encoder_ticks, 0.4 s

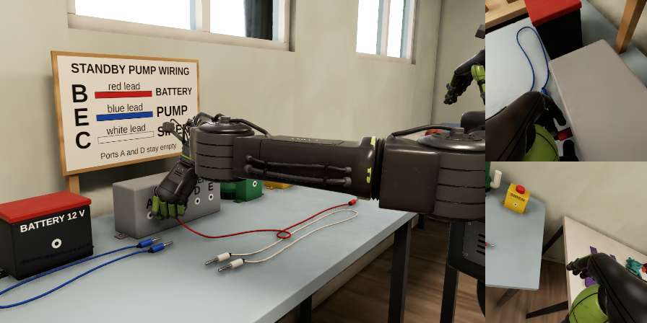R joints 113 65 -67 95 -95 100 -152, 464 -364 304, 0 0 -100, 100 0 0, 96, tips 15 -12 123, 21 106 124, 4 106 125, -13 107 122, -28 104 102. L joints 92 45 -92 62 67 -94 143, 613 429 43, 41 -12 -90, 43 -84 31, 12, tips 17 -27 106, 17 -66 108, 6 -43 74, -10 -41 65, -21 -39 60. Torso joints 299. Base. Camera -300 665 352, 89 -41 -19, -42 -91 0
3330,2787,1282,3129,965,3187,324,96,15,-12,123,21,106,124,4,106,125,-13,107,122,-28,104,102,3100,2555,1001,2758,2815,980,3671,12,17,-27,106,17,-66,108,6,-43,74,-10,-41,65,-21,-39,60,299,0,0,2048

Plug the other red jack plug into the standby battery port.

3330,2787,1282,3129,965,3187,324,96,15,-12,123,21,106,124,4,106,125,-13,107,122,-28,104,102,3137,2606,1021,2880,2825,906,3714,13,17,-27,107,17,-66,108,6,-43,74,-10,-40,65,-21,-39,59,299,0,0,2048
